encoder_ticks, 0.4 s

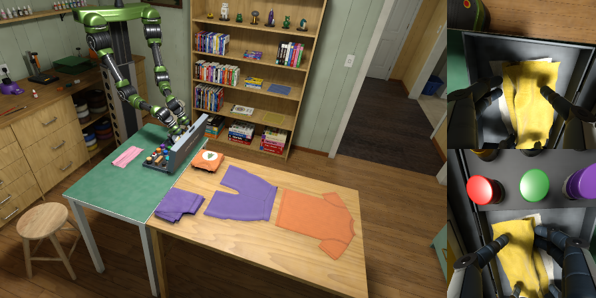R joints -3 29 62 17 -47 156, 724 -157 835, 9 4 -100, -93 -35 -10, 41, tips 0 -29 145, 12 29 146, -12 29 146. L joints -28 34 54 -33 -62 -123, 660 -33 833, 0 0 -100, 94 33 0, 61, tips 0 40 146, 12 -38 146, -12 -39 147. Torso joints 658. Base. Camera 1856 -1167 1895, -48 66 -58, 78 62 6
2011,2374,2748,2242,1513,3821,41,0,-29,145,12,29,146,-12,29,146,1724,2433,2660,1677,1339,644,61,0,40,146,12,-38,146,-12,-39,147,658,0,0,2048

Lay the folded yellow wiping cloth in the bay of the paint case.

2021,2366,2743,2276,1548,3781,46,0,-32,145,12,30,147,-12,30,147,1724,2434,2659,1677,1339,644,62,0,40,146,12,-39,146,-12,-39,147,658,0,0,2048
